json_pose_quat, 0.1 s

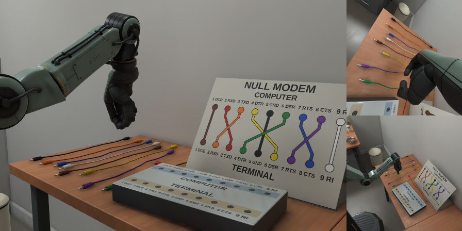R 445 -427 138, -26 -27 -93, 89 30 -33, 7, tips 22 38 129, 24 75 131, 8 53 90, -13 48 80. Base. Camera -465 -399 326, 97 -17 -17, -17 -99 0
{"arm": {"position": [0.445, -0.427, 0.138], "rotation": [0.030, -0.560, -0.807, 0.186], "gripper": 0.007, "thumb": [0.022, 0.038, 0.129], "index": [0.024, 0.075, 0.131], "middle": [0.008, 0.053, 0.090], "ring": [-0.013, 0.048, 0.080]}, "base": [0.000, 0.000, 0.000]}

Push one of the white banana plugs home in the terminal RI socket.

{"arm": {"position": [0.482, -0.383, 0.122], "rotation": [0.064, -0.524, -0.843, 0.109], "index": [0.023, 0.075, 0.131], "ring": [-0.012, 0.048, 0.080]}}
